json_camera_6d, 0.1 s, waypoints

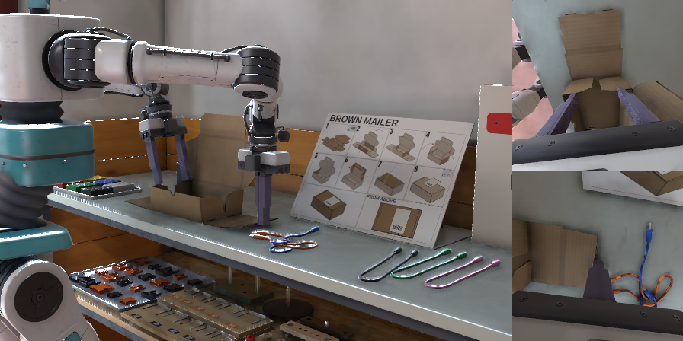R 17 117 1558, 0 99 15, 69 11 -71, 0. L -232 21 1802, 18 98 -3, 68 -10 73, 87. Base. Camera 393, 0 -99 -16
{"right": {"position": [0.017, 0.117, 1.558], "rotation": [0.719, -0.105, 0.687, 0.695, 0.105, -0.712], "gripper": 0.000}, "left": {"position": [-0.232, 0.021, 1.802], "rotation": [-0.712, 0.157, 0.685, 0.678, -0.102, 0.728], "gripper": 0.087}, "base": [0.000, 0.000, 0.000]}

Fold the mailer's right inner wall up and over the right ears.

{"right": {"position": [0.014, 0.114, 1.560], "rotation": [0.717, -0.112, 0.688, 0.697, 0.118, -0.708], "gripper": 0.000}, "left": {"position": [-0.237, 0.039, 1.801], "rotation": [-0.712, 0.151, 0.686, 0.677, -0.116, 0.727], "gripper": 0.088}, "base": [0.000, 0.000, 0.000]}
